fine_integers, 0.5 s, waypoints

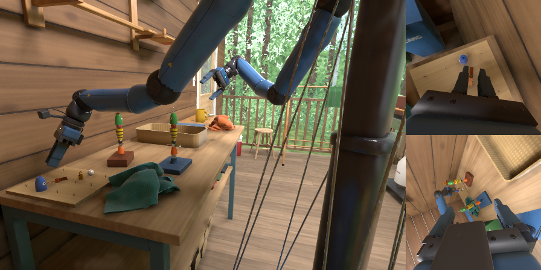R 581 -121 307, 17 77 -62, 0 -63 -78, 94. L 576 557 87, 0 52 -86, 100 -1 0, 24. Base. Camera -250 645 348, 73 -65 -24, -66 -75 2
58092,-12139,30715,-22429,919,-1983,9400,57587,55695,8652,-19215,-19114,-5366,2409,0,0,0

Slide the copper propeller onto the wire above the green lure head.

58081,-12148,30729,-22427,918,-1981,9400,57602,55703,3086,-19226,-19112,-5388,2409,2,19,1
